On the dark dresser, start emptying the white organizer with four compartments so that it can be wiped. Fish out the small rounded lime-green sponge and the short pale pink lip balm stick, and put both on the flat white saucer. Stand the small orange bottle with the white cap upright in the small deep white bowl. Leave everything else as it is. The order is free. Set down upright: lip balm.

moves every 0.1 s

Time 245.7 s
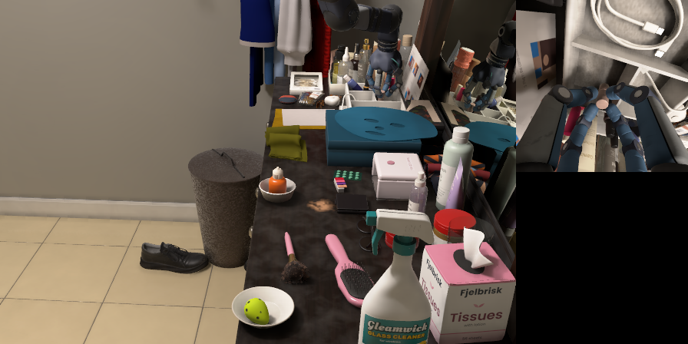C526 R601662720503598519415492552022t500481647i519500647m500519646r481500647e557588660

R500500500
hold
Rt500502500i498500500m500499500r502500500
Rt500506500i495500500m500496500r505500500
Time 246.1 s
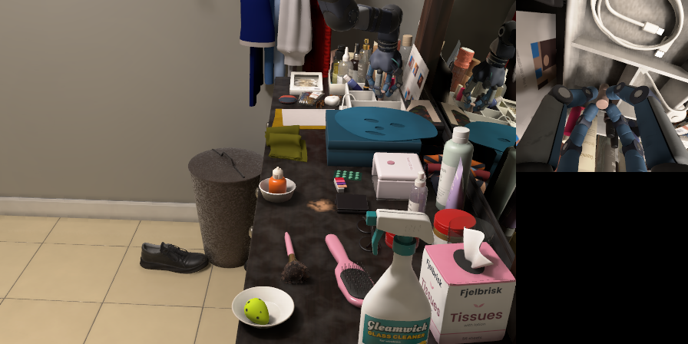C526 R601662720503598519415492553021t500481647i518500647m500519646r482500647e557588660

hold
Rt500506500i495500500m500496500r505500500
Rt500502499i498500499m500499499r502500499
Rt500504497i493500496m500494497r507500496
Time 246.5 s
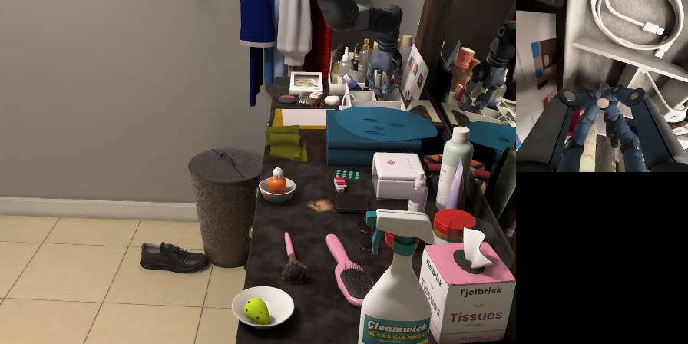C526 R601662720503598519415492552015t500486648i515500647m500517647r485500647e557588660

Rt500507495i489500493m500489494r511500493
Rt500509495i487500493m500487493r513500493
Rt500508496
Rm500488494
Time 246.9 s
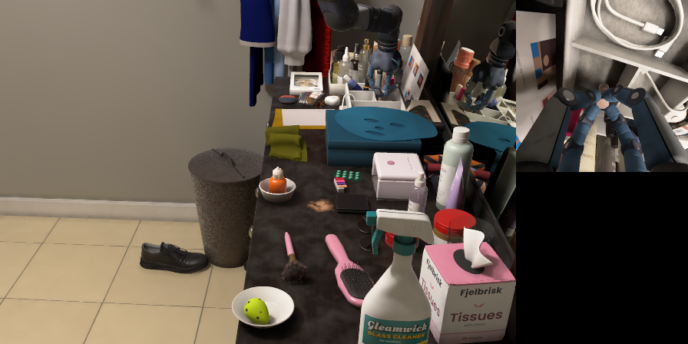C526 R601662720503598519415492552012t500487646i514500646m500516646r486500646e557588660

hold
hold
R501495500497500498500
R501489500495501495500
R500487501496501494500
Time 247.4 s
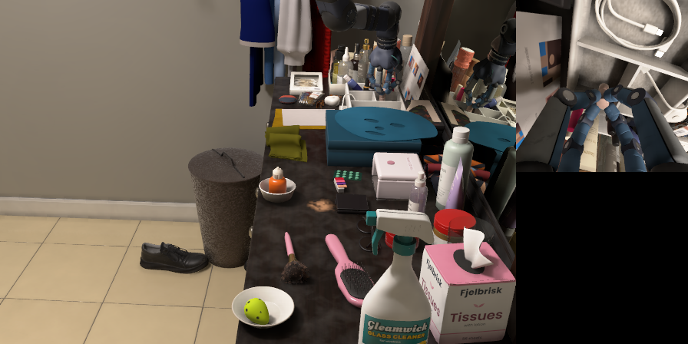C526 R602660720507599515415497553012t500487646i514500646m500516646r486500646e555589661

R498486500497500496500
R498477500498501498500
R499467498
R497462488499502501500
